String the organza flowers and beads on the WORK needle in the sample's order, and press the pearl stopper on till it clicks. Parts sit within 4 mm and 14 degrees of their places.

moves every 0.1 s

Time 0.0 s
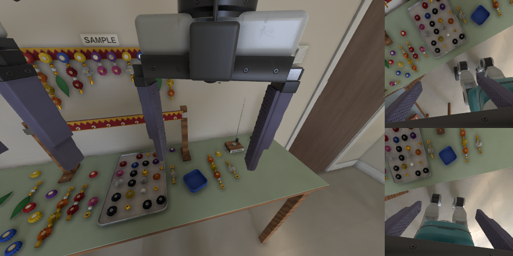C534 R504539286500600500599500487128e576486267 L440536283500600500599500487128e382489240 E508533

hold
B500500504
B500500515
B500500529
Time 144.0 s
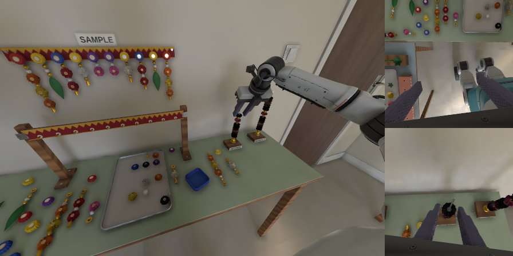C534 R559575394495587550599500510041e609536305 L419535241500600500590500544128e394489173 E474533

R498500456500497500500
R485504455500492500500
R472510459499487500500
R464514465499484500500
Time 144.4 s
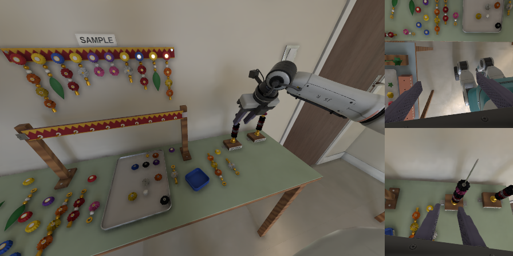C534 R552577376489586549598500522041e617538298 L419535241500600500590500544128e394489173 E474533

R461514469499482500500
R460514470499482500500
R460515471499482500500
R460516471499482500500e495499505
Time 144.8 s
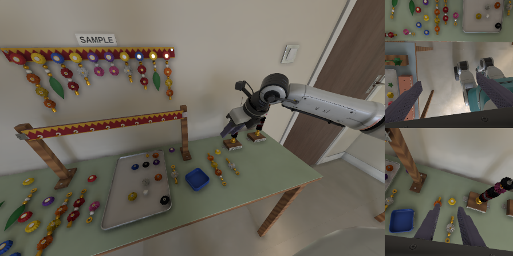C534 R537582364478587545590499544041e616539298 L419535241500600500590500544128e394489173 E474533

R461516472500483501500
R461516472500483501500
R461518471499482500500
R461518471499482500500
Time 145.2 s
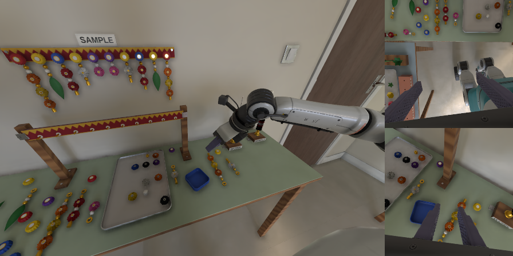C534 R517591349466587536572500569041e612539303 L419536241500600500590500544128e394489173 E474533

R461518471500483500500
R461519472500483501500e482503517
R462520472500482501500e480503517
R462519472500482500500e476505518
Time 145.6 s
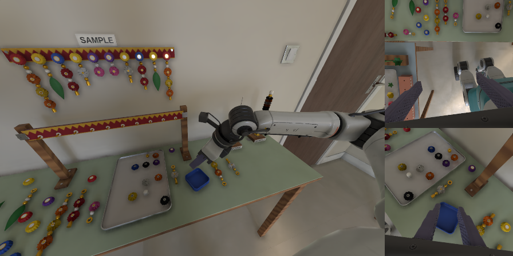C534 R500599336457587526551500586041e604541310 L419535241500600500590500544128e394489173 E474533

R462519471500483500500e473506519
R462521471500483500500e472510518
R462521471500482501500e470511516
R462521472499483501500
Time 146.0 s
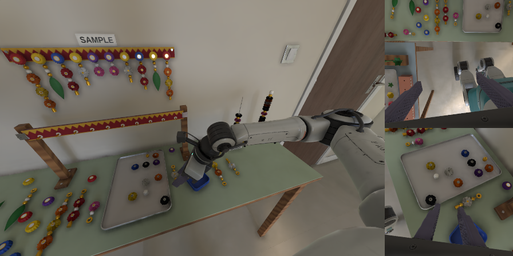C534 R485608325453587515530500595041e591545319 L419536241500600500590500544128e394489173 E474533

R465520474500485500500
R474515480500488500500
R484509487500492500500
R493504494
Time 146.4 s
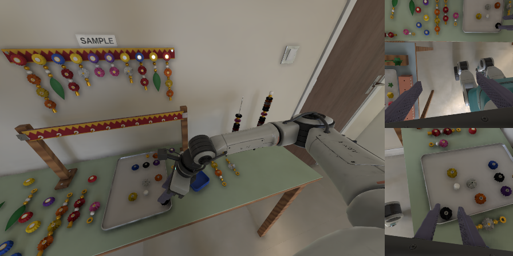C534 R472616315451587505509500600041e579549323 L419536241500600500590500544128e394490173 E474533

R498501499500499501500
hold
hold
hold
hold
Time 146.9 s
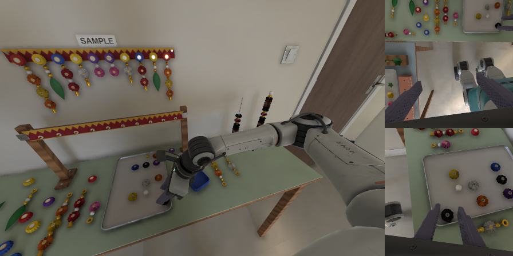C534 R471616314450586504507500600041e578550323 L419536241500600500590500544128e394490173 E474533

R501509500
R501518499
R500519499
R500515500500500500497
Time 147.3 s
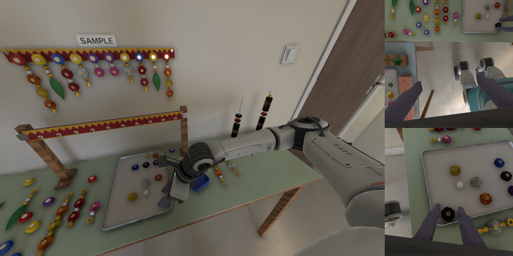C534 R471622314450586503507500600041e578553322 L419536241500600500590500544128e394490173 E474533

R500509500
hold
hold
R500500500500500500497
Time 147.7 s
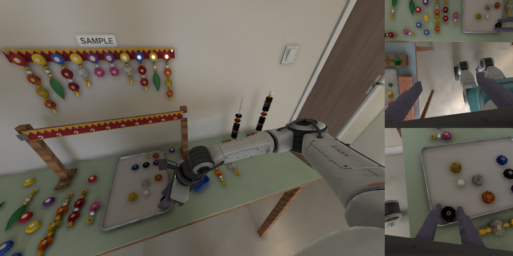C534 R471625314450587503507500600038e578554322 L419536241500600500590500544128e394490173 E474533

hold
R500500501500500500497
hold
hold
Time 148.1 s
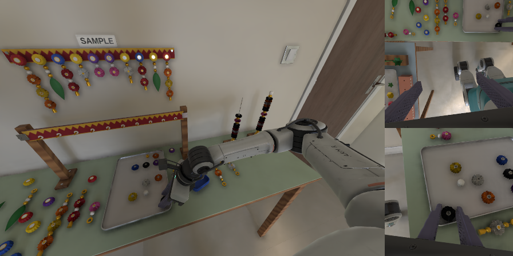C534 R471625314450587503507500600034e578554322 L419536241500600500590500544128e394490173 E474533

hold
R500492500
R501481500
R505469504500503500500
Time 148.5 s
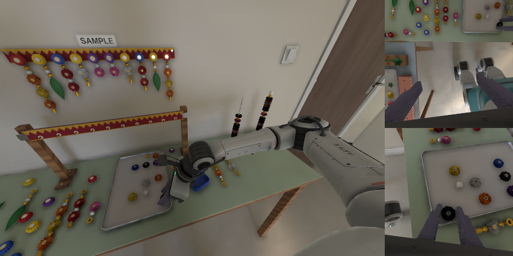C534 R471619314450587504508500600034e579552322 L419536241500600500590500544128e394490173 E474533

R511460510500506500500
R520459518500510500500
R527463524500513499500
R531468528499515499500
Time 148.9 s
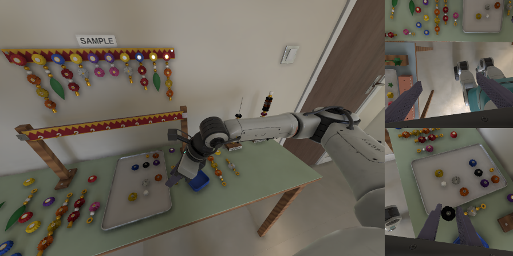C534 R481602323452587512524500597034e587544320 L419536241500600500590500544128e394490173 E474533

R533471531500517500500
R534472531500517500500e526486485 Le500501500
R534473530500517500500
R534473531500517500500
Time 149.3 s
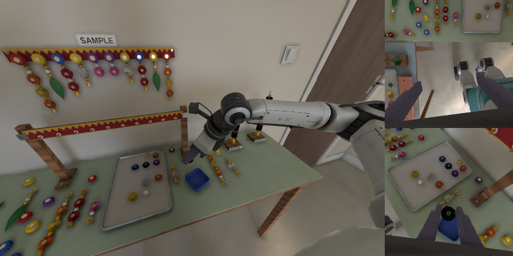C534 R496589337456586524549500587034e599538314 L419536241500600500590500544128e394490173 E474533

R534473531500517499500
R534472532500517499500
R534472531500517500500
R535473531500518500500
